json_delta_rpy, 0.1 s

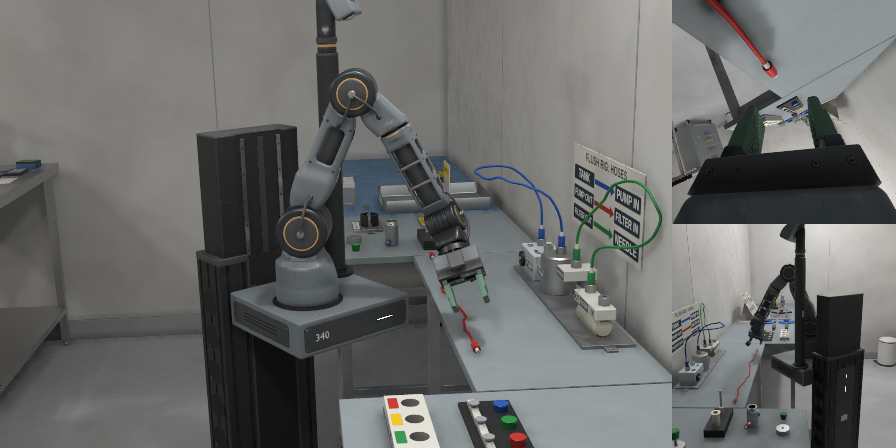R 389 176 95, 64 -26 -72, 64 70 32, 55. Base. Camera 1571 -1023 665, -78 58 -23, 60 80 -4

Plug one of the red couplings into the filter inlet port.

{"arm": {"position": {"x": 5.3, "y": -3.7, "z": -5.4}, "rotation": {"roll": -3.6, "pitch": 1.0, "yaw": 1.1}}}
